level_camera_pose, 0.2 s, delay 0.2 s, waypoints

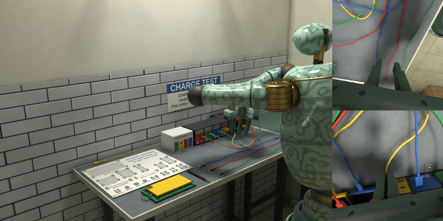R 339 556 1645, -6 99 9, -79 1 -61, 4. L 338 489 1402, -23 96 -16, 58 0 -81, 26. Base. Camera 604, -1 26 97, 100 3 0
R585639661494599509421501439004 L584622600477596484558500419026 B500500500

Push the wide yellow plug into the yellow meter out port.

R583639664492599512421500439000 L584622601477596484558500419025 B501500500
